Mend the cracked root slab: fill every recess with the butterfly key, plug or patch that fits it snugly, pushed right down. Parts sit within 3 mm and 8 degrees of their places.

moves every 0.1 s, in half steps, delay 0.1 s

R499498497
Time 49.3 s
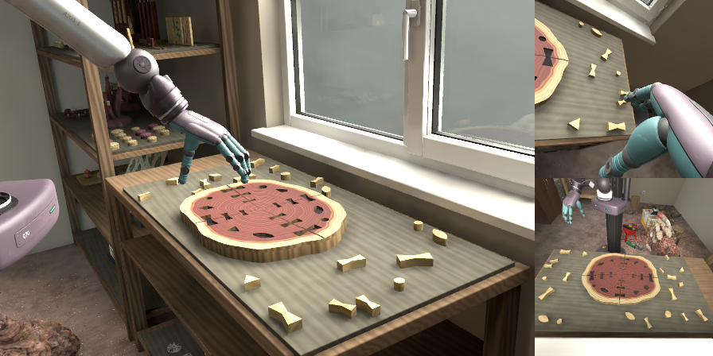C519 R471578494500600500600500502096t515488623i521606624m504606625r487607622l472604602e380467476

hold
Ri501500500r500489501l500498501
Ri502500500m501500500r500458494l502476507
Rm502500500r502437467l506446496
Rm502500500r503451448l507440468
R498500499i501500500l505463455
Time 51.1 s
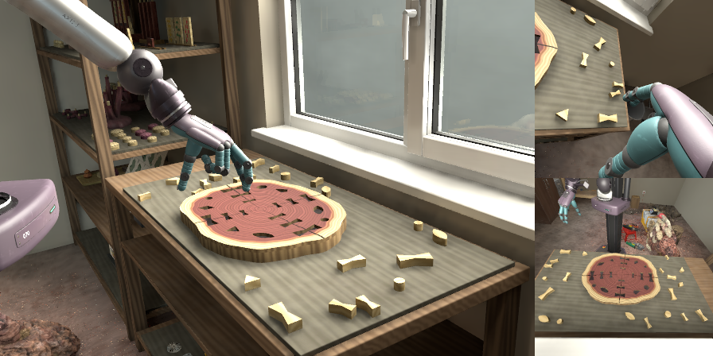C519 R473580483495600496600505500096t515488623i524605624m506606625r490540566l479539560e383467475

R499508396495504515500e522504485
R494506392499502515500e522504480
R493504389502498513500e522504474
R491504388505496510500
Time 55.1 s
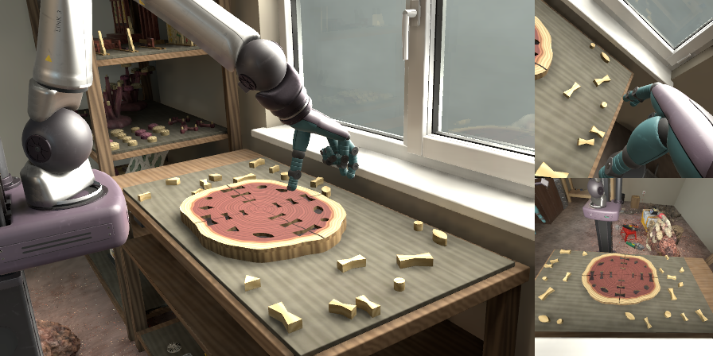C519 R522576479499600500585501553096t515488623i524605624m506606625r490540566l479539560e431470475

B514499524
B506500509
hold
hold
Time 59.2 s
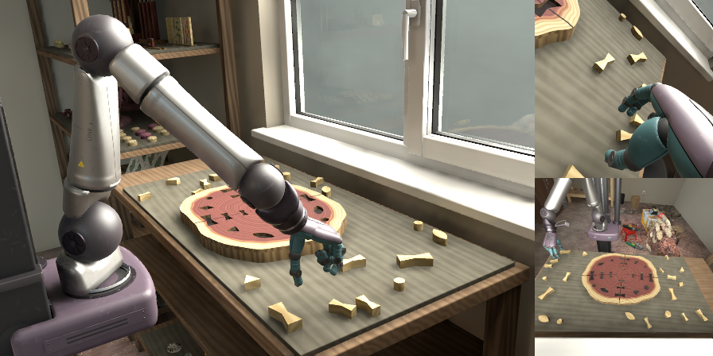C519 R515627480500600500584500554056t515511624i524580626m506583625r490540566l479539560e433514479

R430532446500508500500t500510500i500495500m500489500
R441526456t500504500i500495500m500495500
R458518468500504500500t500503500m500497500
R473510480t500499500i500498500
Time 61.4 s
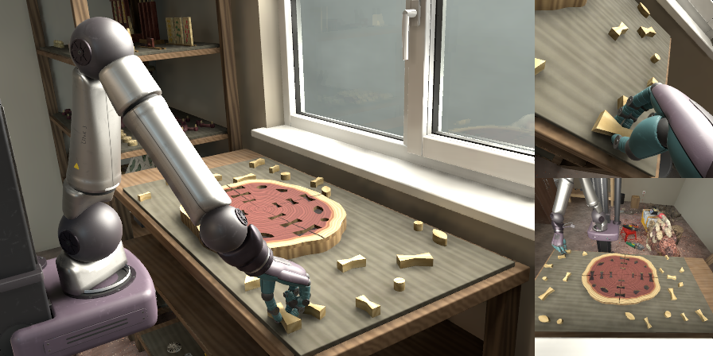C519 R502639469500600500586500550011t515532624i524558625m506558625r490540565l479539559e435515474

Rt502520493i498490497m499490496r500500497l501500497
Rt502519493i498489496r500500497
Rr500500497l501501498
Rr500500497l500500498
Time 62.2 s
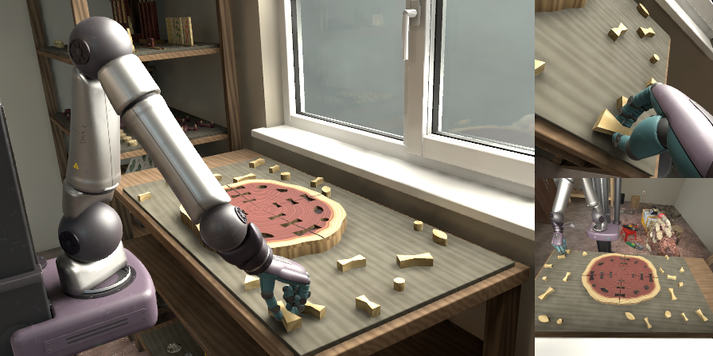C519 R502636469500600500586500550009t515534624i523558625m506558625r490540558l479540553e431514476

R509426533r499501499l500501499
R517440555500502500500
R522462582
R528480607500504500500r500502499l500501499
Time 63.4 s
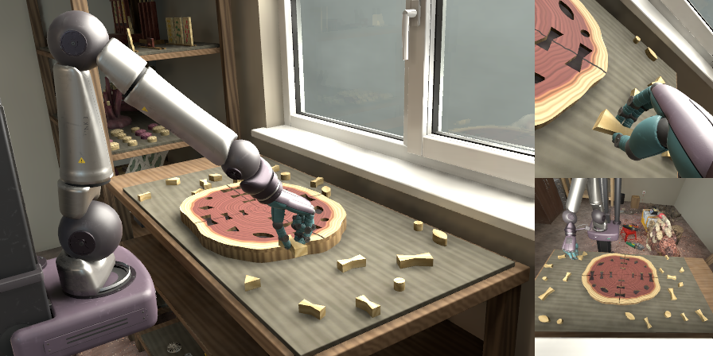C519 R508624516500600499588500547009t515534624i523558625m506558625r490543556l478542551e422512486

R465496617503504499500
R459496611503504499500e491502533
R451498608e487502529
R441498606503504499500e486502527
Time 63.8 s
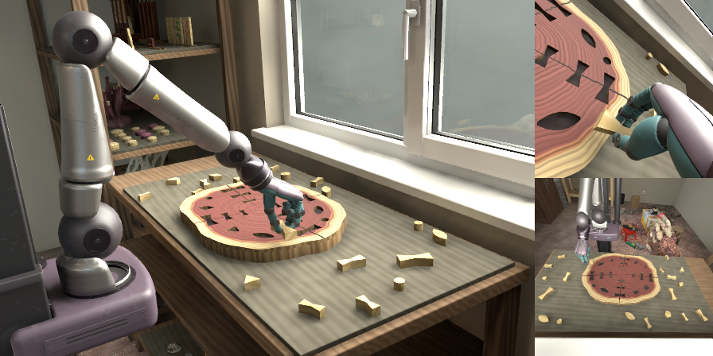C519 R503624536501600500589499546009t515534624i523558625m506558625r490543556l478542551e421512491

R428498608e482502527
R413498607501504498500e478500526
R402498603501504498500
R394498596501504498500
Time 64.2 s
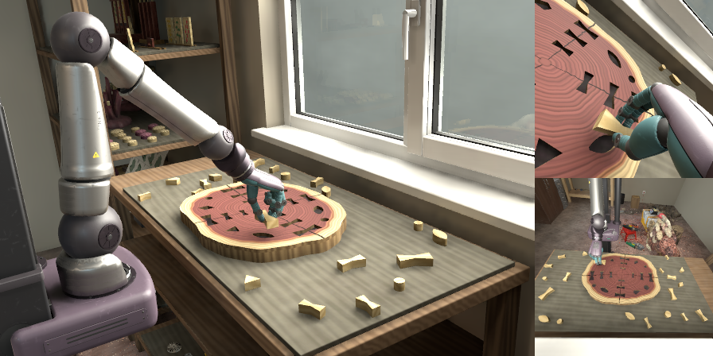C519 R490624555501600500590499544009t515534624i523558625m506558625r490543556l478542551e417513496

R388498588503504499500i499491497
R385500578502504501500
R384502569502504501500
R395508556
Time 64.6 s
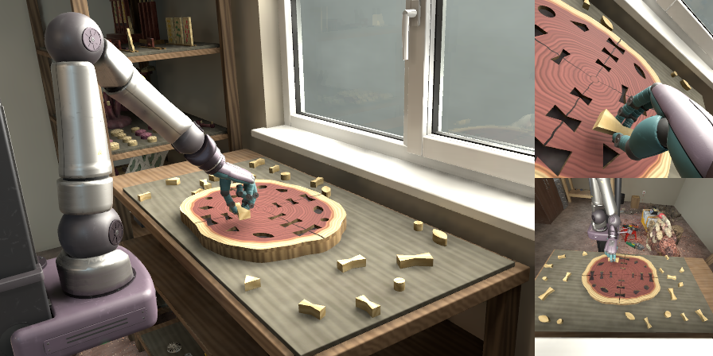C519 R471624570502600501591498542009t515534624i523559625m506558625r490543556l478542551e414513498

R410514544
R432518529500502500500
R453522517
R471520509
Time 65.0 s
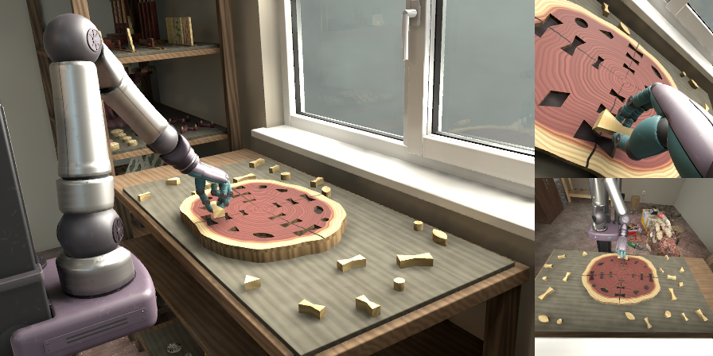C519 R458626577502600501591498541009t515534624i523559625m506558625r490543556l478542551e413513501

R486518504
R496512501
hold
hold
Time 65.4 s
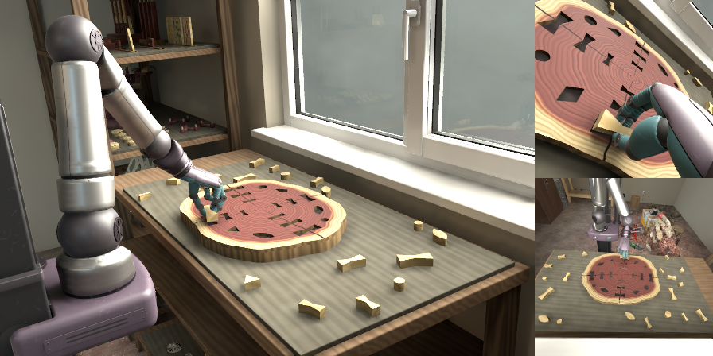C519 R455629578502600501591498540009t515534624i523559625m506558625r490543556l478542551e413514505

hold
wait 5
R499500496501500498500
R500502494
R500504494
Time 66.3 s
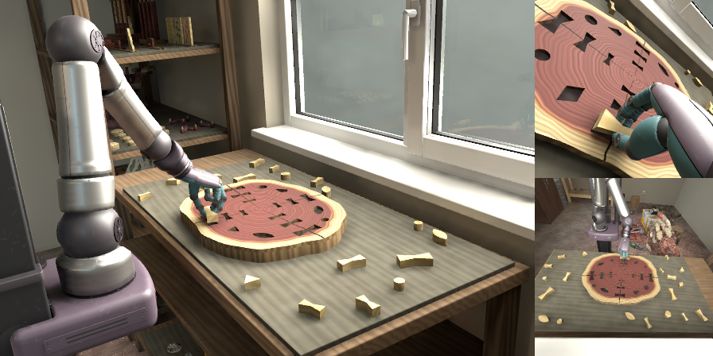C519 R455629578503600501591497541009t515534624i523559625m506558625r490543556l478542551e413514505

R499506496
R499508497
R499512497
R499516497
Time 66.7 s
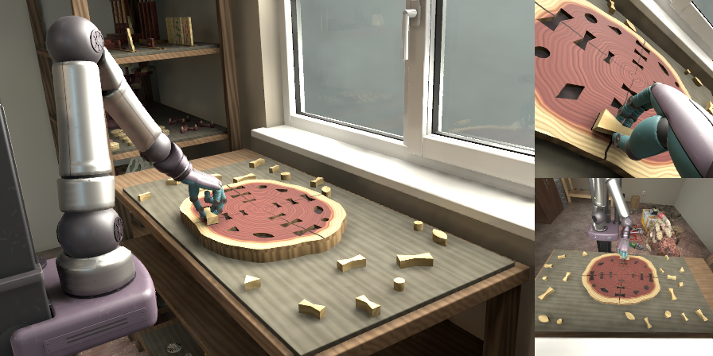C519 R455630577503600501591497541009t515534624i523559625m506558625r490543556l478542551e412514505

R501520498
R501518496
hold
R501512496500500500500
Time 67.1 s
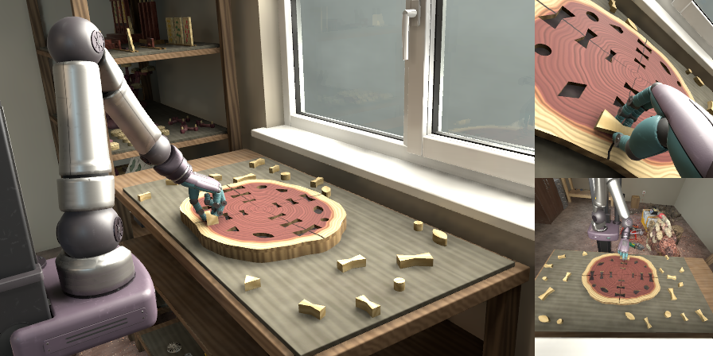C519 R455632578503600501591497541009t515534624i523559625m506558625r490543556l478542551e412515507

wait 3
R501506496t501510497i499495498m500495498
R501502496t500499500i500499500m500499500
R501500496t500498500i500502500m500502500
R501496496t500496500i500504500m500504500
R501482496t500489501i500512500m500511500r500499502l500499501
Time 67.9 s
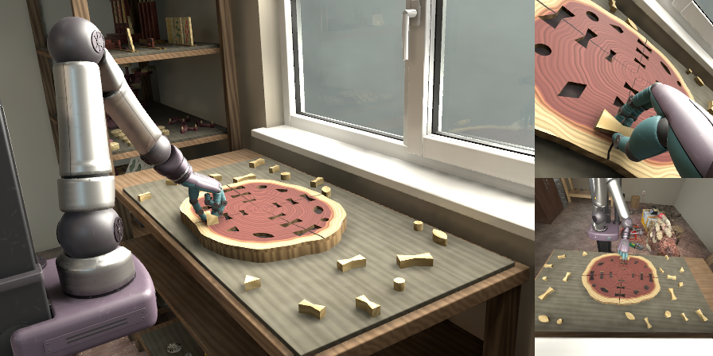C519 R455632578503600501591497541014t515532623i523561626m506561625r490543556l478542551e412515507

R499466496t500485501i500513500m500513500r500497503l501497503
R494462487498500499500t500491501i500508500m500509500r500499505l501498505
R489470477494500500500t500497500r500499503
R482482466491500501500r500500502l500500502
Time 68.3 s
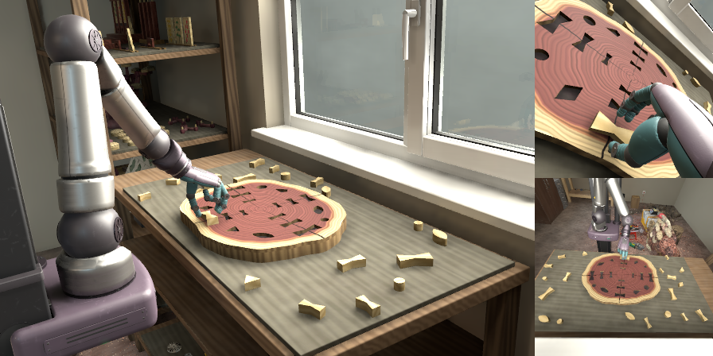C519 R454627577503600501591497541038t515520625i523573626m506573625r490541560l479539555e413514503

R480494461489500500500t500501500r500499505l500500502
R481500464491500501500
R486506474494500500500l501500502
R493508485496500501500l501500502
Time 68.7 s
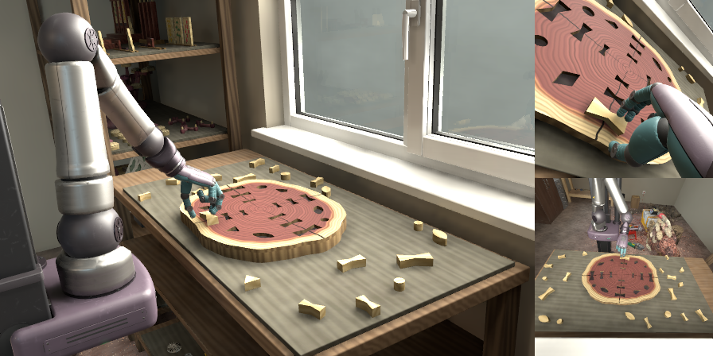C519 R451626570503600495591499541037t515521625i523573626m506573625r490540565l478539557e412513497

R496512492r500500501
R499516496
R501522496l500500501
R501534496
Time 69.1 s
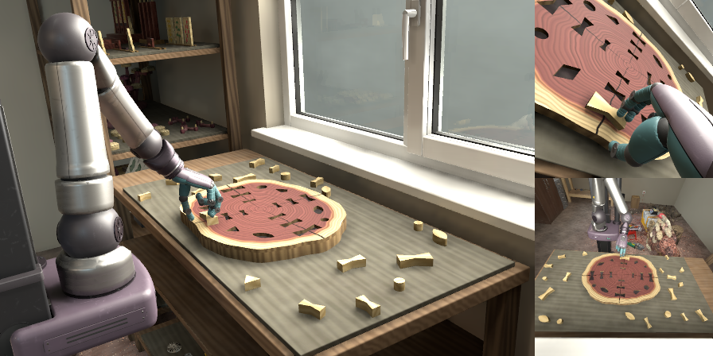C519 R451628570503600494591499541037t515521625i523572625m506573625r490540566l479539559e412513498

R501540498i501500500
R499536497
Ri502504501
Ri502505502
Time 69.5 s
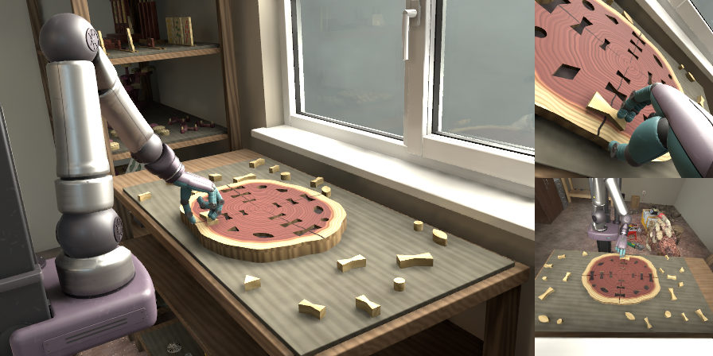C519 R452630570505600496591497540035t515521625i523569624m506572625r490540566l479539559e412513501

Ri502506503
Ri502507503
Rm500501502
R495520496t500488500i503522503m500515502
R495500496t500486500i503527502m500520501
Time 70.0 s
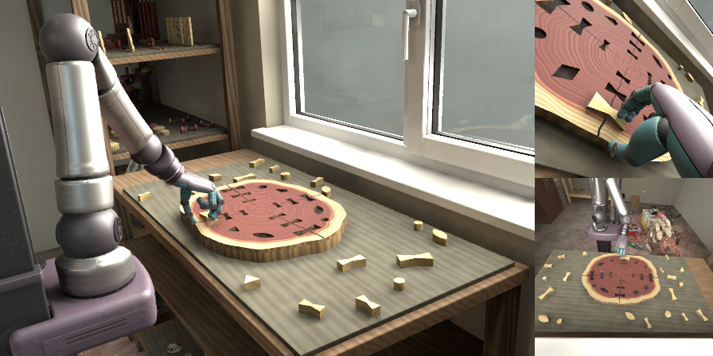C519 R452630570505600497591496540035t515521625i523569623m506572624r490540566l479539559e412513501

R502486494494500506500i504530501m500521501
R517482495494504504500i504529499
R534478489497508503500i500504499m500498500
R552480480499514502500i498490501m500494500
